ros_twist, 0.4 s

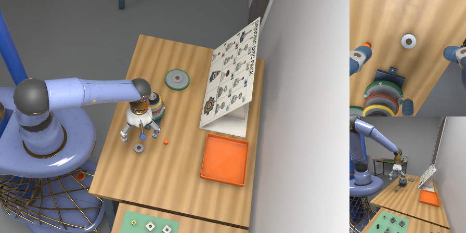R 400 76 150, 0 0 -100, -99 16 0, 102, tips 0 -59 147, 51 30 147, -51 30 147. Base. Camera 559 -595 1402, -3 52 -86, 98 19 8

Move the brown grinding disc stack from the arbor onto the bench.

twist: {linear: {x: 0.003, y: 0.044, z: 0.080}, angular: {x: 0.00, y: 0.00, z: -0.36}}
gripper: {position: 0.104}
thumb: {thumb_x: 0.000, thumb_y: 0.000, thumb_z: 0.000}
index: {index_x: 0.000, index_y: 0.000, index_z: 0.000}
middle: {middle_x: 0.000, middle_y: 0.000, middle_z: 0.000}
cmd_vel: {linear: {x: 0.000, y: 0.000}, angular: {z: 0.000}}
